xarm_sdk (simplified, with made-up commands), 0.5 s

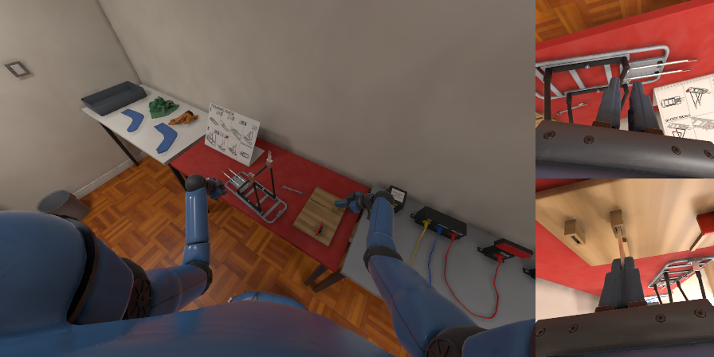R 632 -269 90, 27 58 -77, -91 42 0, 3. L 566 317 162, 48 -14 -86, 67 69 26, 15. Base. Camera 105 12 901, 61 10 -78, 17 -99 0
right.set_servo_cartesian([632.3, -269.2, 89.6, 180.0, 39.9, -115.1])
right.set_gripper_position(25)
left.set_servo_cartesian([566.2, 316.5, 162.1, 163.2, 25.4, 128.6])
left.set_gripper_position(139)
base.move(0.0, 0.0, 0.0)

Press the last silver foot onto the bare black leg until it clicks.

right.set_servo_cartesian([650.8, -209.5, 161.0, 179.5, 37.2, -114.7])
right.set_gripper_position(0)
left.set_servo_cartesian([565.9, 316.7, 162.3, 163.2, 25.4, 128.6])
